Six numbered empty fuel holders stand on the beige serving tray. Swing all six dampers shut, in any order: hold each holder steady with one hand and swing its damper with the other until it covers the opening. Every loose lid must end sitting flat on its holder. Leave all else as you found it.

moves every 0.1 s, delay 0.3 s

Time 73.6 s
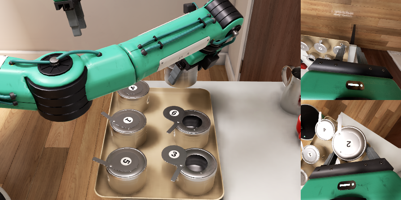C539 R526642445471590533575500566086e461597379 L454620468517598491505509599038e365581521

R498525499 L498498492493475497500
R498514500 L498498495494479497503
R498504501 L498499496495484497500
R498501500500500500519 L499499497497489498500
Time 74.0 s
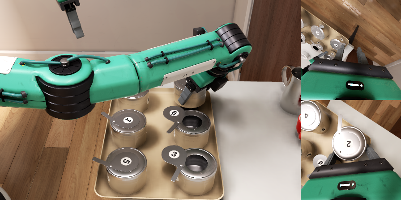C539 R530658444472590532575500566085e461603384 L454620464524596487462522590041e364582524

R498499500 L499499498499494499500
hold
hold
hold
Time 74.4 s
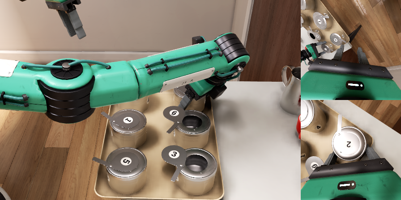C539 R530662444472590532575500566088e461606385 L454620462531594487441530575044e363582526

hold
hold
hold
R497498499
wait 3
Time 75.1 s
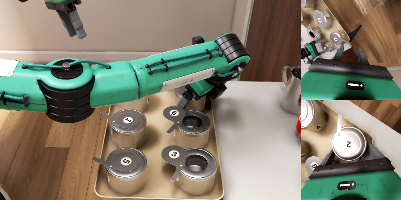C539 R530662444472590532575500566105e461606385 L454620462532594488440530574044e363582525

R498491500e501495506
R498482500e500490504
R498467499
R497458496
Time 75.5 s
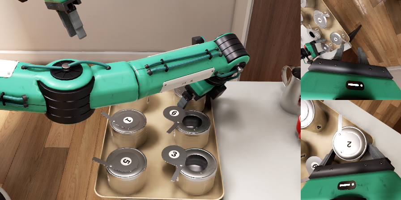C539 R530662444472590532575500566105e461606384 L454620462532594488440530574044e363582525

R496464480500499500500
R496477462500498500500
R497490451500497500500
R496499449500497500500
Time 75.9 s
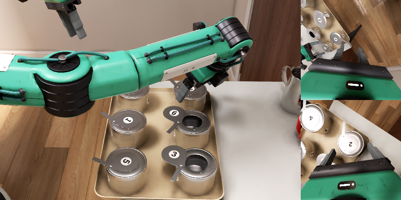C539 R530650443472591532575500566105e462599383 L454620462532594488440530574044e363582526

R495501455500498500500
R496500464500498500500
R497499476
R498499485
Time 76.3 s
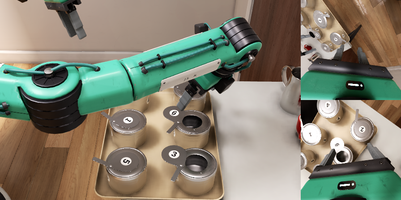C539 R529645424471591531573500569105e459598368 L454620462532594488440530574044e363582526

R498499493e501497500
R498499498
L498498500
hold
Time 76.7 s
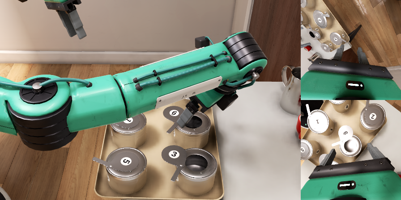C539 R528645412470591530571500570105e457598361 L454620462532594488440530574044e363582526

hold
hold
hold
hold
hold
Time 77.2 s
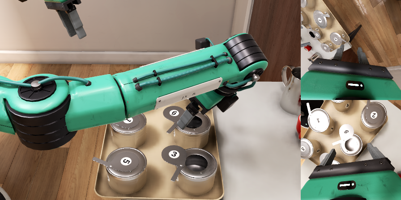C539 R528645412470591530571500570105e457597360 L454620462532594488440530574044e363582526

hold
R498508501
R498519500
R499529500
R499534499
R498528500
R498516500
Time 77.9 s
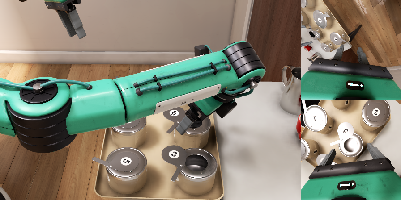C539 R528651412470591530571500570105e457599360 L454620462532594488440530574044e363582526

R498506500
hold
hold
R499498499500500500474
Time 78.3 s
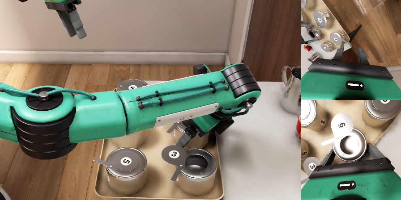C539 R528662412470590530571500570105e457604361 L454620462532594488440530574044e363582526

hold
hold
hold
hold
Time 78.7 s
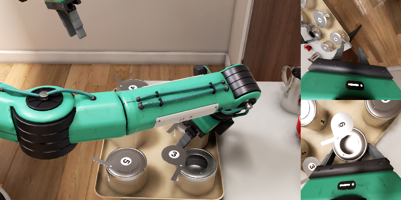C539 R528662411470590530571500570090e457604361 L454620462532594488440530574044e363582526

hold
R498490500500500499490
R498479500
R498464500
R495454503e502484502
R485456512500502501500e498485495
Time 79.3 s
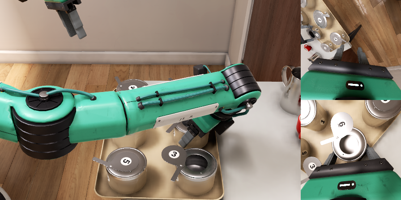C539 R528661411471591530571500570086e457603361 L454620462532594488440530574044e363582526

R474465523500504501500e496492488
R464480533500505500500e493498483
R458492539501506500500e493500484
R455498542501506501500e495501488
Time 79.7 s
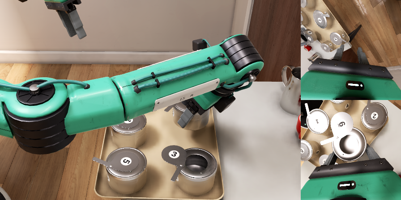C539 R526644414471591530572500569086e456597358 L454620462532594488440530574044e363582526

R454499542501506501500
R454499542501506501500
R454499542501506501500
R455499542500506501500
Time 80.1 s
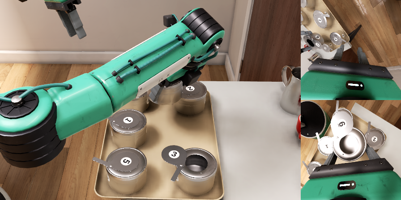C539 R509640430474591533578500563086e453597350 L454620462532594488440530574044e363582526

R456499542500506500500e505499510
R460499537501506500500e506498511
R467498530501505501500e504500511
R477498521501503501500e503500511
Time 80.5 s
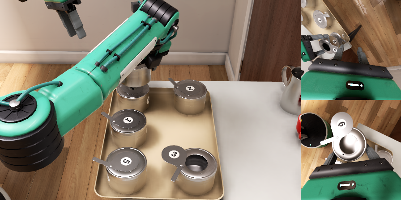C539 R490640448477591535584500555086e453597350 L454620462532594488440530574044e363582526

R485499513500502500500
R492499506
hold
hold
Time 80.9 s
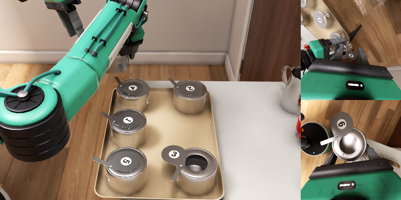C539 R476640461479591537587500549086e455597354 L454620462532594488440530574044e363582525

hold
hold
L500505499500500500478
L501513498500501500500
L503519497
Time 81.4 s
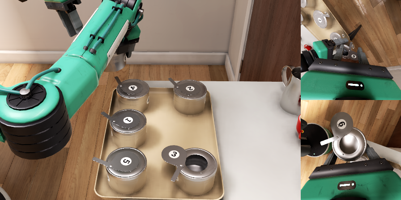C539 R474640463480591537588500548086e455597355 L454620462532594488440530574044e363582525

L505522497
L504519497
L502511498500500499490
L500504499
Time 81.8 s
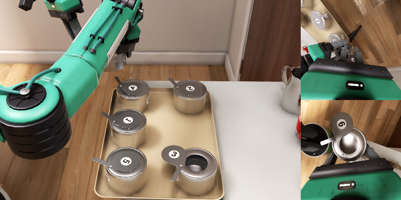C539 R474640463480591537588500548086e455597355 L455626461531594488441530575022e364585525

L499501500500501500500
L498499502502505500500
L496499503504511499500
L495499505506519497500e498497504
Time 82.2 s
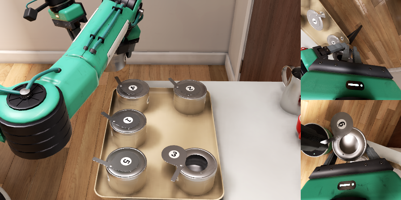C539 R474640463480591537588500548086e455597355 L457631460532594488441530575012e365589524

L495499507508525496500
L495499509509527496500
L496499509509528497500
L497500509509528497500
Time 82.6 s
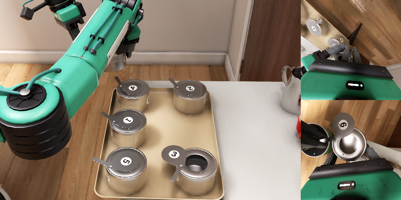C539 R474640463480591537588500548086e455597355 L456631462532594488460525588012e364588525

L497500510509528496500
L498499510510528496500e498500504
L499498510510528496500e498497503
L501499510509528496500e499499502
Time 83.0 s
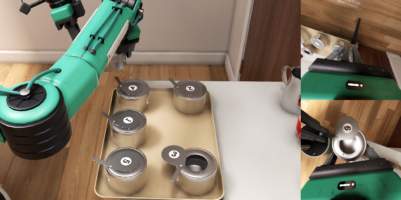C539 R474640463480591537588500548086e455597355 L455632466531594487502513599012e363588528

L502499510509528496500
L503499510509528496500
L503498509509528496500
L504498508510528496500
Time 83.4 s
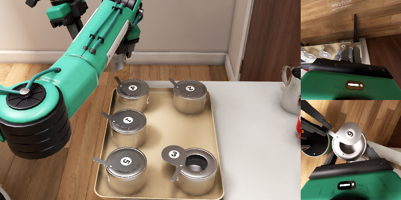C539 R474640463480591537588500548086e455596355 L455632470532594487544498590012e361588530

L505498507510527496500
L506499506509526497500e503500494
L506499506508524497500e503498494
L504498504506518497500
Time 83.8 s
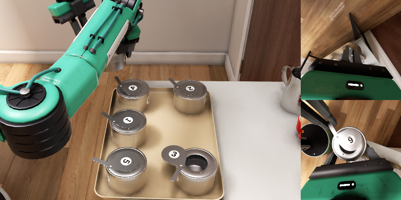C539 R474640463480591537588500548086e455596354 L458632474532594487576483562012e361589531

L502498502504511498500
L500498501502505499500
hold
hold
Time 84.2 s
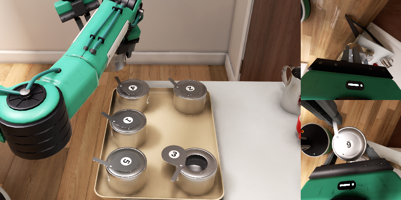C539 R474640463480591537588500548086e455597354 L460631476531594487591474533012e362588529

L499499500500500499508
hold
hold
hold
L498497500
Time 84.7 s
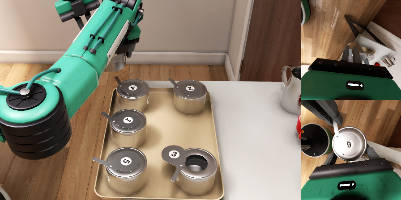C539 R474640463480591537588500548086e455597354 L461631477532594488591473530015e362588529

L495490501
L492482502500499500500
L489474502499494502500
R499498499 L488471501499488504504
